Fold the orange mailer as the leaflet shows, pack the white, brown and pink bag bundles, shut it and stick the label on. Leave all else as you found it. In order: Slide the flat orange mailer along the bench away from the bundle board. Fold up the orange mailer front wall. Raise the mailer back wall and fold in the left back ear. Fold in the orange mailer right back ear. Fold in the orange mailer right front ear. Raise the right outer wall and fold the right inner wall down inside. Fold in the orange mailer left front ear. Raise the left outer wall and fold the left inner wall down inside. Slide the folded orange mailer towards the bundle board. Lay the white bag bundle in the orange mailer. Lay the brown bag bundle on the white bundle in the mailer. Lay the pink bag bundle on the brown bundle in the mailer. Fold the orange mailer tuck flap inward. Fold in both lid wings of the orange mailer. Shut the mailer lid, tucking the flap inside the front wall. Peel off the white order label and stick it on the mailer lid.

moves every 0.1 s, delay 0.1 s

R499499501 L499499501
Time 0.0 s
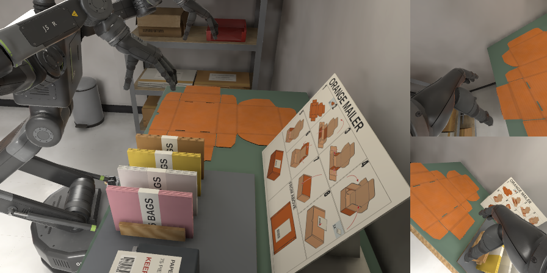C534 R464582429500600500599500517096t515488623i521606624m504606625r487607622l472604602e388554368 L495583541500600500401500483096t515512623i521394624m504394625r487393622l472396602e431564599

R498496501 L498496501
R497489501500500499500e498491500 L497488500500500499500e502502495
R497480500e496480500 L497479500e501499492
R497474500e495471501 L497474500e500493490
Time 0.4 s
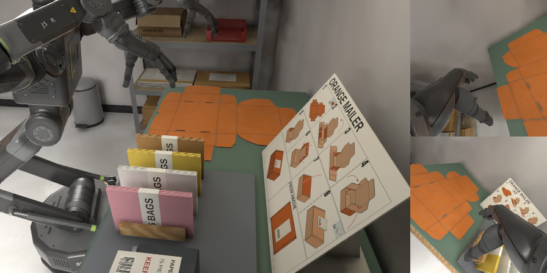C534 R464579429501600500599499517096t515488623i521606624m504606625r487607622l472604602e388552368 L495579541500600500401500483096t515512623i521394624m504394625r487393622l472396602e431564599

R498472501e495468502 L498472501e500490489
R499477501e496471502 L499478501e499489491
R500480501e497474501 L500481502e498488493
R500480501e497475501 L500481501e498488493
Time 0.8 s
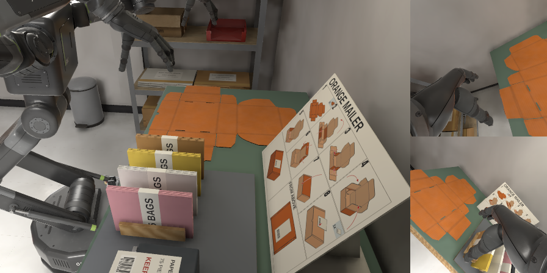C534 R463569429501600500599499517096t515488623i521606624m504606625r487607622l472604602e385539369 L494569541500600500401500483096t515512623i521394624m504394625r487393622l472396602e431560594

R500480501e497476501 L500481501e498488493
R499482501e498477501 L499483501e498489494
R500482501e498477500 L499483501e498489494
R500481501e498475501 L500481501e499489492
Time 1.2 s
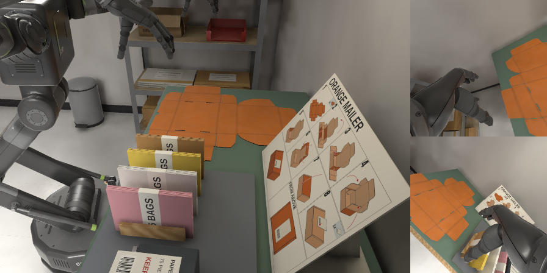C534 R463560429501600500599499517096t515488623i521606624m504606625r487607622l472604602e384528370 L494561541500600500401500483096t515512623i521394624m504394625r487393622l472396602e430555591

R500483501e499476501 L501484501e499491491
R500488502500500500500e500481500 L500490501e499497492
R500496502e501492499 L500497501500500501500e501504493
Re501500500
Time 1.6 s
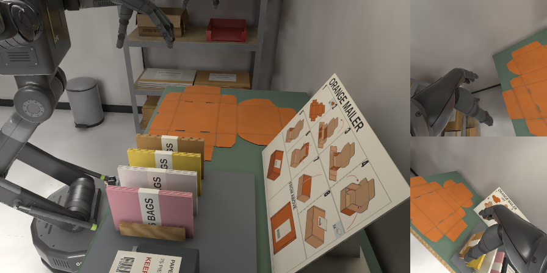C534 R464555429501600500599499517096t515488623i521606624m504606625r487607622l472604602e384518370 L495555541500600500401500483096t515512623i521394624m504394625r487393622l472396602e429551588

L500500501
R499497501500500500500
hold
B500501498
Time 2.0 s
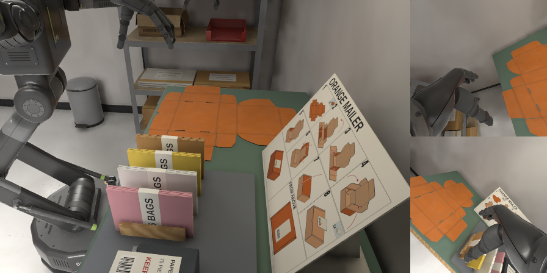C534 R464555429500600500599500517096t515488623i521606624m504606625r487607622l472604602e384518370 L495556541499600500401500483096t515512623i521394624m504394625r487393622l472396602e430552587

B498508487
R499498501 B496518469
B495528453
B494534443
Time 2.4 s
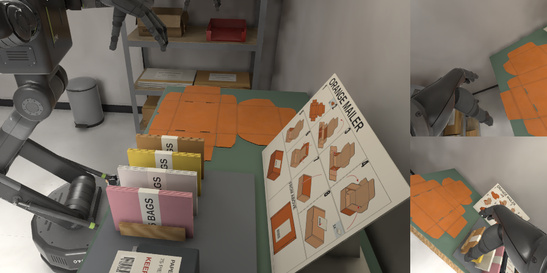C534 R458555426500600501599500511096t515488623i521606624m504606625r487607622l472604602e377517373 L496556536499600501401499489096t515512623i521394624m504394625r487393622l472396602e432552587

B494536440
B495534444
B496528455
B497517471
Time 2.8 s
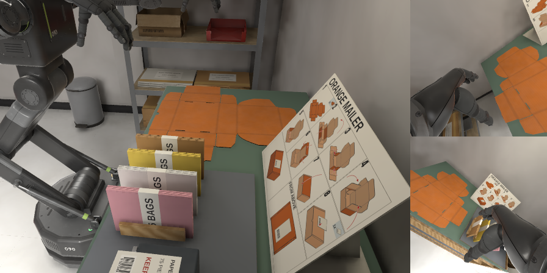C534 R439554427501600500600499493096t515488623i521606624m504606625r487607622l472604602e350517386 L495555529500600500400500506096t515512623i521394624m504394625r487393622l472396602e442552588

L501500497 B499506487
hold
hold
hold
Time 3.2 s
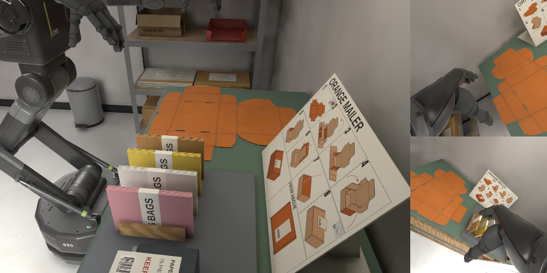C534 R436555426500600500599500490096t515488623i521606624m504606625r487607622l472604602e342518391 L496556525500600500401500510096t515512623i521394624m504394625r487393622l472396602e445552587

hold
hold
hold
hold
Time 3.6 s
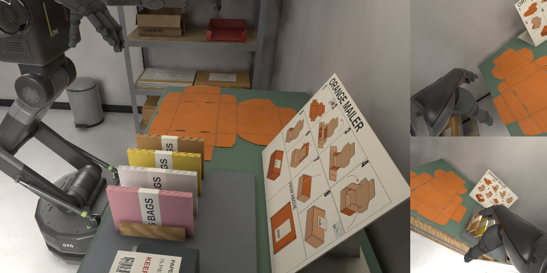C534 R435555426500600500599500490096t515488623i521606624m504606625r487607622l472604602e343518391 L496556526500600500401500510096t515512623i521394624m504394625r487393622l472396602e445552587

hold
hold
hold
Li499500500m500508500r500502501
